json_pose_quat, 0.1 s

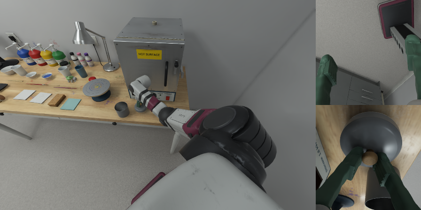R 564 -257 66, 21 15 -97, -57 82 0, 17. L 271 288 435, 0 0 -100, 0 -100 0, 100. Camera 109 -48 660, 48 -40 -78, -64 -77 0
{"right": {"position": [0.564, -0.257, 0.066], "rotation": [0.122, -0.296, 0.946, 0.040], "gripper": 0.017}, "left": {"position": [0.271, 0.288, 0.435], "rotation": [0.000, 1.000, 0.000, 0.000], "gripper": 0.100}}

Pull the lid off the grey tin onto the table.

{"right": {"position": [0.564, -0.257, 0.051], "rotation": [0.123, -0.297, 0.946, 0.038], "gripper": 0.000}, "left": {"position": [0.271, 0.287, 0.435]}}
